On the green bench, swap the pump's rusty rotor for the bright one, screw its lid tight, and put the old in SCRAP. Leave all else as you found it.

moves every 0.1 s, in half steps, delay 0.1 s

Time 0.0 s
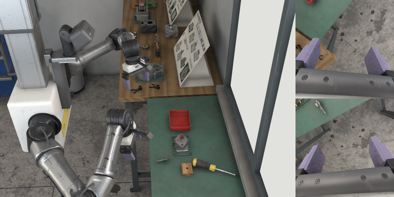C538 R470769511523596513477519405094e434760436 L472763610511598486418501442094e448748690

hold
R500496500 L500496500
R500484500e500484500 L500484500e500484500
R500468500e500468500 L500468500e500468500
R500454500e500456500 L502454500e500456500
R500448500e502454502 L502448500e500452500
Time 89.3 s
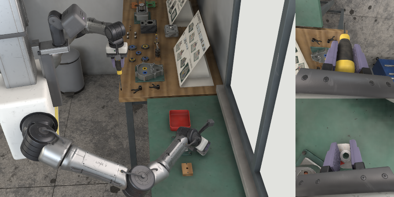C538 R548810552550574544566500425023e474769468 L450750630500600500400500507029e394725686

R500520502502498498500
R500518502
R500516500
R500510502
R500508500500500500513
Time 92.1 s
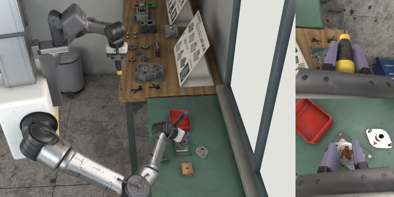C538 R524802562551567554573500431030e470774461 L450750630500600500400500507029e394725686

R502508502
hold
hold
R500500500500500500470
hold
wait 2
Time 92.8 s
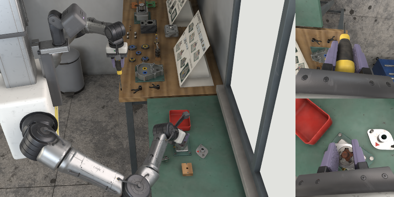C538 R524805563551567554573500432030e470775462 L450750630500600500400500507029e394725686

hold
hold
hold
hold
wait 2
R500492500
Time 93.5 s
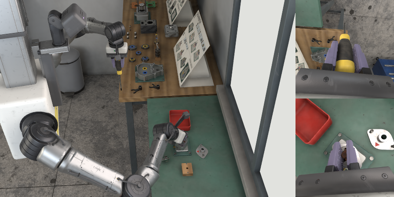C538 R524805563551567554573500431011e470775462 L450750630500600500400500507029e394725686

R500484500
R500468500
R502458502
R501452508498500502500
R500458520496500504500
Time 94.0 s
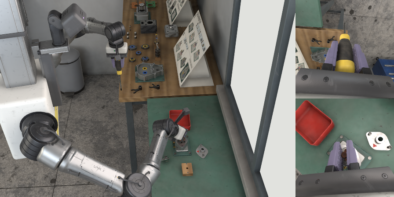C538 R524798563551567554573500431011e471772462 L450750630500600500400500507029e394725686

R497476550491500507500
R496498578485500513500
R494510604480500518500e518484624
R493516612480502520500
R493518612480502520500
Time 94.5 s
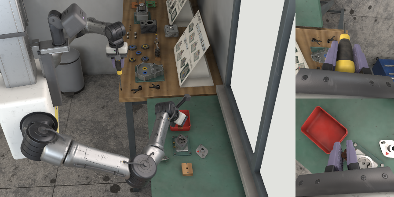C538 R523795581543578546573500432011e476766479 L450750630500600500400500507029e394725686

R494516602480500518500
R494510576485500513500
R497506550491500509500
R500504522
R499502506498500502500
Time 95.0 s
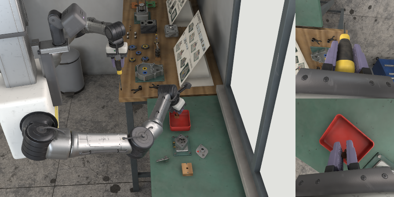C538 R522799601532588535573501431011e474760510 L450750630500600500400500507029e394725686

hold
hold
R500508500
R502516498
R502530498
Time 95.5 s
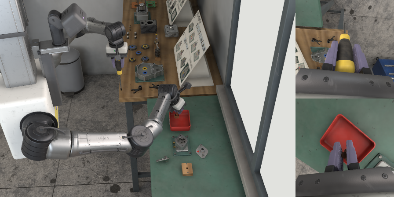C538 R522800601532588534572500431011e474760511 L450750630500600500400500507029e394725686

R502538498
R500538500
R498528500
R500518500
R502510500500500500517
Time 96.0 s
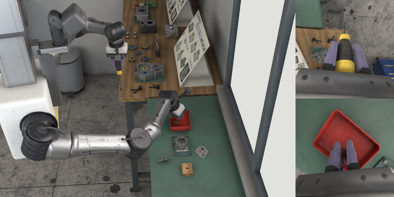C538 R522808601532588534572500431011e472764511 L450750630500600500400500507029e394725686

hold
hold
hold
hold
hold
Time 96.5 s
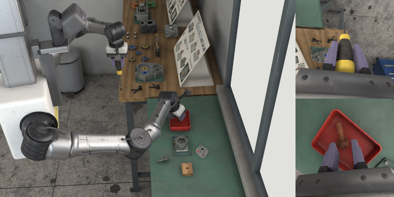C538 R522809601532588534572500431028e472764512 L450750630500600500400500507029e394725686

hold
hold
hold
R498492498
R496478496
R495460493
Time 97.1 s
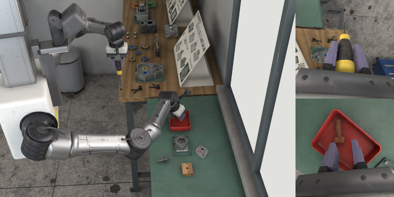C538 R522808601532588534572500431028e473763511 L450750630500600500400500507029e394725686

R493450485500502498500
R483456466500510496500
R472474443501518492500
R460496420503524490500
R455510405503528486500
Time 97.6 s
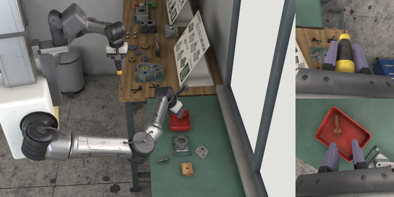C538 R519798594537587532568498426028e476762501 L450750630500600500400500507029e394725686

R452516397506532484500
R450518396506534484500
R450518396508532485500
R450518396508532485500
R450518394510530483500
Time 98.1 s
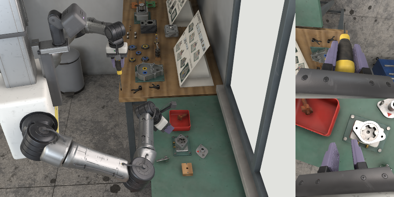C538 R506801569556579524545495411028e474772476 L450750630500600500400500507029e394725686

R450516396510530483500
R452516399510530483500
R457516407510526483500
R467512430507520487500
R479508454505514490500
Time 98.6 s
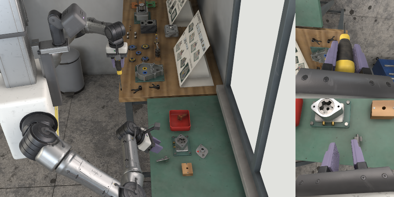C538 R494805543572568514520499402028e465779455 L450750630500600500400500507029e394725686

R492504479
R499502494
hold
hold
R504508500
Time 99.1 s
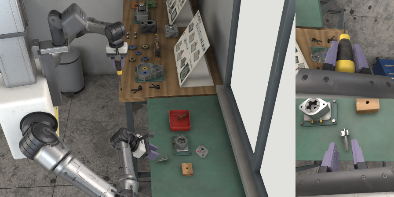C538 R491806536576564511514500401028e462781450 L450750630500600500400500507029e394725686

R508516501
R514528503500502500500
R520536504
R520536504500502500500
R516530502
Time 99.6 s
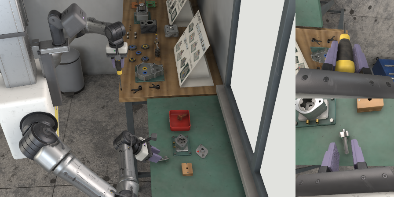C538 R495813537576564510513500401028e461783451 L450750630500600500400500507029e394725686

R512520501
R506512501
R504506500
hold
R500500500
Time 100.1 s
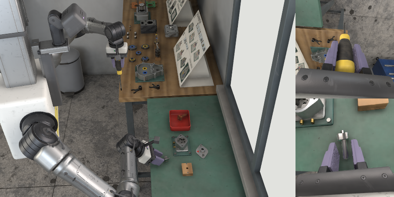C538 R497816537576564510513500401028e460783451 L450750630500600500400500507029e394725686

R500500500500500500472
hold
hold
hold
hold
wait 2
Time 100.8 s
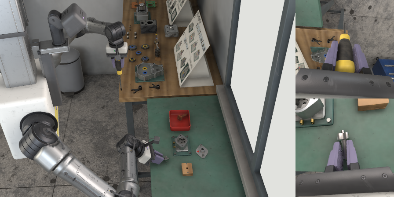C538 R497816537576564510513500401011e460783451 L450750630500600500400500507029e394725686

hold
R500490500
R500478500
R502464502506502503500
R506460505512504505500
R511468509521508508500
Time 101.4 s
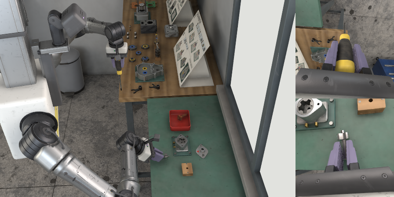C538 R497811538575565511512503401011e461782451 L450750630500600500400500507029e394725686

R515480512529510511500
R515490512533512515500
R515492512532512517500
R517494514532512517500
R517494514532512517500
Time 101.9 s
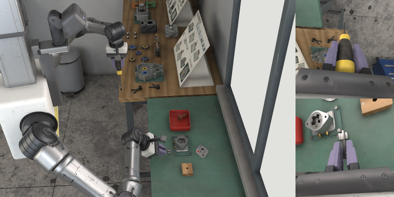C538 R501807540568570521501529404011e460782450 L450750630500600500400500507029e394725686

R515492514532514519500
R515492514532514521500
R515492516532514521500e489516505
R517492514530514523500
R515492514530514523500
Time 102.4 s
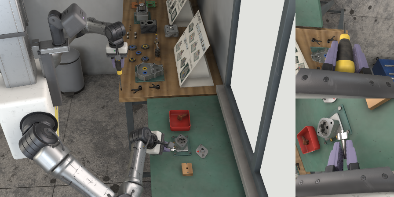C538 R505805544557574535480555419011e458786450 L450750630500600500400500507029e394725686

R517492514528516523500
R515492514528516525500
R515492514527516527500
R515492514525514527500
R515492514525514527500
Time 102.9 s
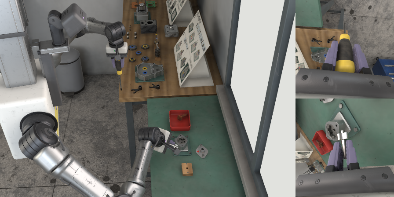C538 R509803548547575546458565436011e457787452 L450750630500600500400500507029e394725686

R515492514523516526500
R515492512523516528500
R515492514523516530500
R517492514521514530500
R517492514519514530500
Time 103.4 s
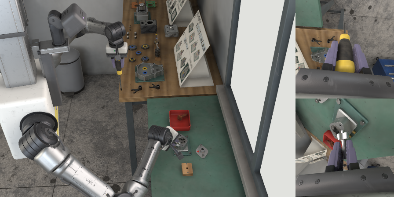C538 R512801551534575556434562458011e457789456 L450750630500600500400500507029e394725686

R517490514519516530500
R515490512519516532500
R513490511519514534500
R515490512517514534500
R515492514515514534500
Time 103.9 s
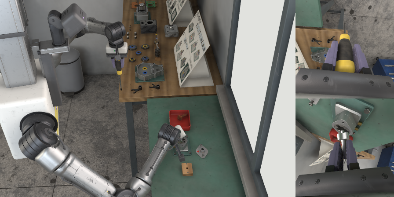C538 R516799554521573565414545477011e459790462 L450750630500600500400500507029e394725686

R515492514515514534500
R515490512513514535500
R515490512512514535500
R515490512511514535500
R513498511509512531500
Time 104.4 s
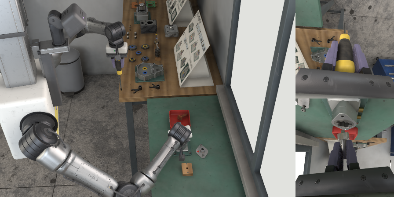C538 R520796558505569572401514494011e461789470 L450750630500600500400500507029e394725686

R511504509507510527500
R507516507504506519500
R504524502503502508500
R502524500502500502500
R500518500
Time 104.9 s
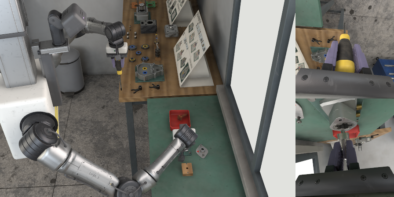C538 R522800559499566575400501499011e462789474 L450750630500600500400500507029e394725686

R500508500
hold
R500500500
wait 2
R500502500
hold
R500504500500498502500
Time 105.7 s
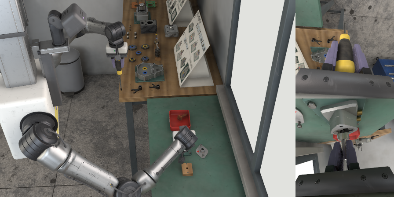C538 R522802559499566575400501499011e461790474 L450750630500600500400500507029e394725686

hold
R500502500
R500504500
R500506500
R500508500
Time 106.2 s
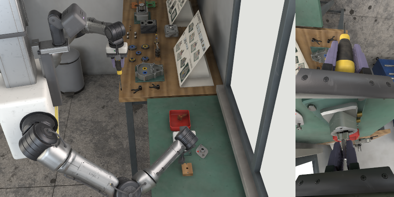C538 R522803559498566575400500498011e461790474 L450750630500600500400500507029e394725686

R500510500
R500512500
R500510500
R500508500
R500506500
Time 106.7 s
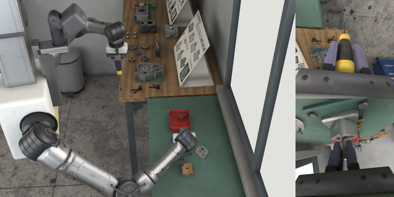C538 R522805559498566575400500498011e460790474 L450750630500600500400500507029e394725686

R500504500
hold
hold
R500502500498500500515
hold
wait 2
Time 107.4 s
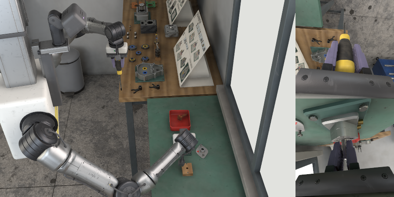C538 R522806559498567575400500498011e460791474 L450750630500600500400500507029e394725686

hold
hold
hold
hold
R500496498
R501488494
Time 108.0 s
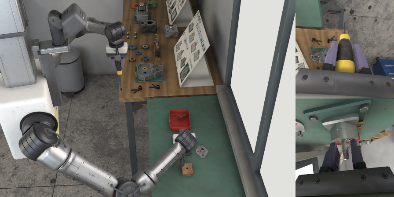C538 R522806559498567574400500498026e460791474 L450750630500600500400500507029e394725686

R501472486
R502456476500498498500
R505454474501496494500
R506466479499492486500
R507482489496486478510
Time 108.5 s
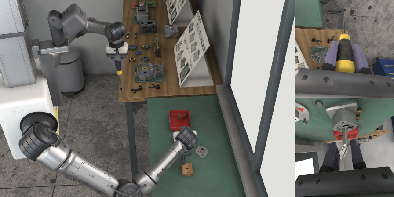C538 R523798554499567574400503496026e462788471 L450750630500600500400500507029e394725686

R509496495495482469500
R512502497495480467500
R512506497495480467500
R512506497493480467500
R512506497493480465500
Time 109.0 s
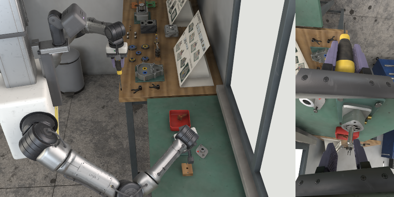C538 R525797553505569572406529479036e463786468 L450750630500600500400500507029e394725686

R512504499493480467500
R512504499491480467500
R512504497491478467500
R512504497491478467500
R510506497491478469500
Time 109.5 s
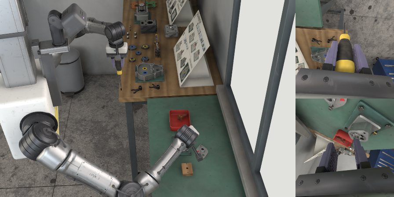C538 R528798552513572569425552460036e464785467 L450750630500600500400500507029e394725686

R510504499489478469500
R512504499489478469500
R512504497489478469500
R512506497487478469500
R512504497487478469500
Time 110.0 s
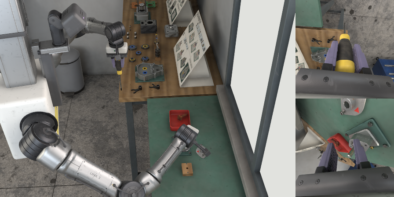C538 R531800552520573565451565442036e465783466 L450750630500600500400500507029e394725686

R512504497487478471500
R510504497487478471500
R510504497485478470500
R510504497485478470500
R512504497485478470500
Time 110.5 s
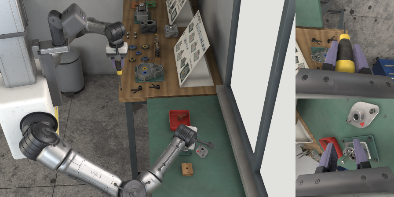C538 R534801551528575560482566427036e467780464 L450750630500600500400500507029e394725686

R512506497485478472500
R512504497483478472500
R512504497483478472500
R512504497483478472500
R512506497483478474500
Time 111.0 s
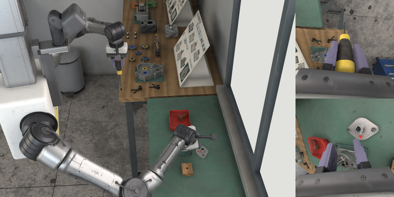C538 R537802551535575556514555417036e468778463 L450750630500600500400500507029e394725686

R510504499481476474500
R512504499481476474500
R512504499481478474500
R512504497481478474500
R510504497478478476500
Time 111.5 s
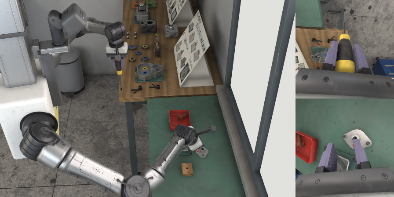C538 R540803550542575550542533415036e470775463 L450750630500600500400500507029e394725686

R512502497478478476500
R512504497478478476500
R510504497478478478500
R508504497482482482500
R506502499487488487500
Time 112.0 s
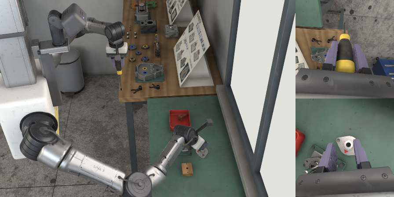C538 R543804549549575545563504423036e472771463 L450750630500600500400500507029e394725686

R504502498493492493500
hold
hold
hold
R502508502
R505516507
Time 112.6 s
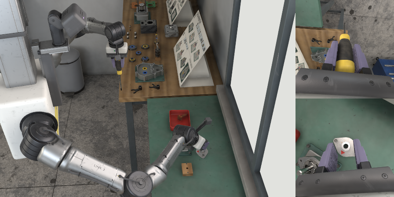C538 R544804549550575544566500425036e472770463 L450750630500600500400500507029e394725686

R509530511
R511538513
R511540511
R511532509
R507522507
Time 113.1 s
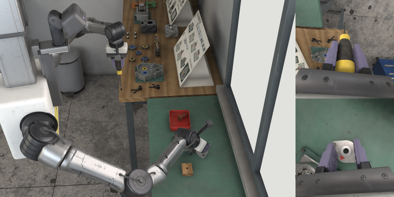C538 R546812551550575544566500425036e472773468 L450750630500600500400500507029e394725686

R504512504
R502506500
hold
hold
R500500502500502500464
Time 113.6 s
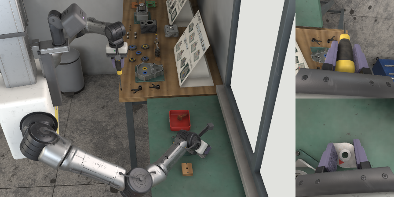C538 R547815552550575544566500425036e472773470 L450750630500600500400500507029e394725686

hold
hold
hold
hold
hold
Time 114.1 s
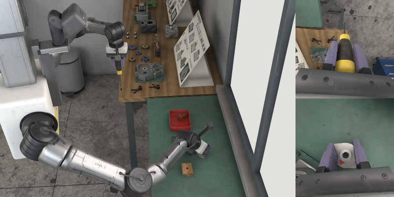C538 R547815553550575543565500424025e472774470 L450750630500600500400500507029e394725686

hold
hold
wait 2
R500492500
R498480500
R494456503e503492490
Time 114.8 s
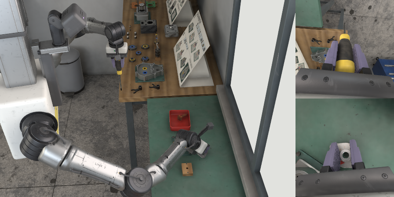C538 R547814553550575543565500424023e472773470 L450750630500600500400500507029e394725686

R485438507
R466420515
R449414523
R439424530
R434444534
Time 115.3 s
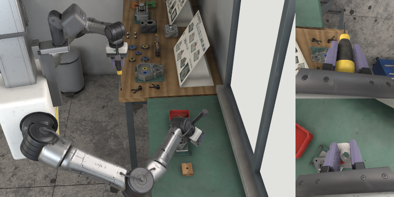C538 R539796556550575543565500424023e474769467 L450750630500600500400500507029e394725686

R434470532
R441492526
R458512518
R475520512
R489520507
